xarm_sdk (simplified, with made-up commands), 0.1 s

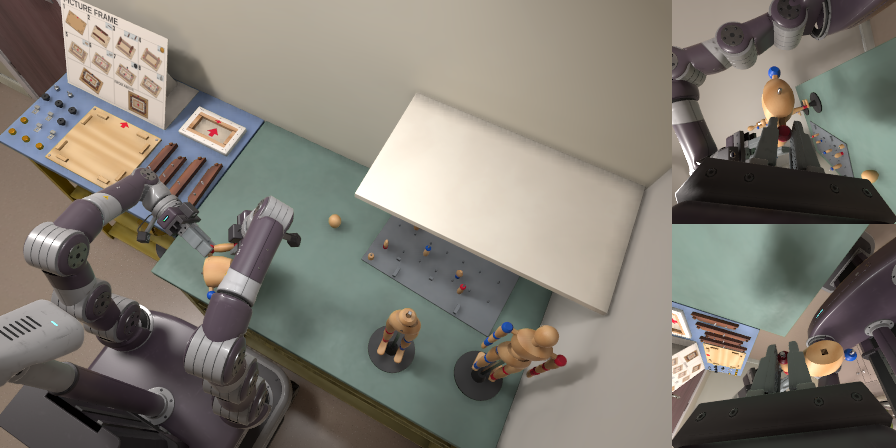R 330 -27 267, -15 47 -87, -82 -55 -15, 16. L 294 33 254, -21 -95 -23, 49 10 -86, 20. Base. Camera 56 -439 1284, 39 21 -90, 49 -87 0
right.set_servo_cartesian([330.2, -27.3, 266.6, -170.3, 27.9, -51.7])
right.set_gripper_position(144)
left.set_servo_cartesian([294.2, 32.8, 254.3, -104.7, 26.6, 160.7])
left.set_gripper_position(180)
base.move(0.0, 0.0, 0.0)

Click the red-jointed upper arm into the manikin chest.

right.set_servo_cartesian([330.0, -26.2, 265.9, -170.3, 27.9, -51.6])
right.set_gripper_position(0)
left.set_servo_cartesian([294.4, 32.8, 254.4, -104.7, 26.6, 160.8])
left.set_gripper_position(1)
base.move(0.0, -0.1, 0.0)
